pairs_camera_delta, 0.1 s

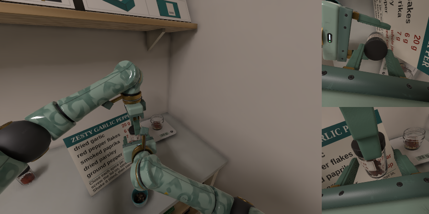R -108 128 504, -35 -23 91, 93 -19 31, 76. L -102 83 471, 0 88 48, -43 -44 79, 46. Base. Camera 508, 0 -88 -48

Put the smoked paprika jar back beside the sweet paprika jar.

R: position x=+0 y=+0 z=+0 rotation rx=+0.0 ry=-0.1 rz=+0.0 grip=+2 | L: position x=+0 y=+0 z=+0 grip=-10 | base forward=+0 left=+0 turn_left=+0.0
